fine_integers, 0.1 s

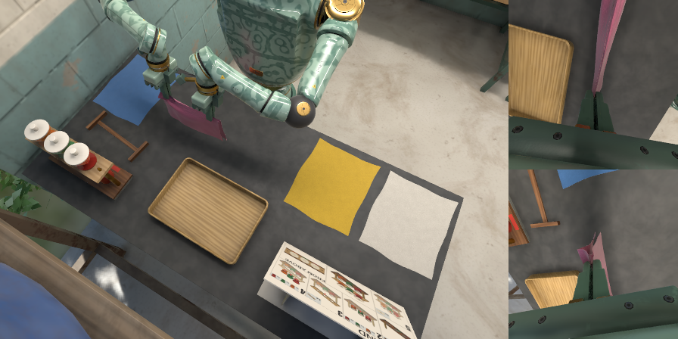R 429 -198 204, 17 0 -99, -99 1 -17, 2. L 434 -17 205, 18 0 -98, -98 0 -18, 2. Base. Camera 829 392 1035, -33 -21 -92, -49 87 -2
42931,-19828,20431,-21248,21385,-1795,228,43358,-1709,20469,-21239,21304,-1954,227,0,0,0

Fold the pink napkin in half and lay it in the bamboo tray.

45665,-16956,20566,-20828,20946,-2587,20,46040,1245,20559,-20814,20909,-2587,55,0,5,-1
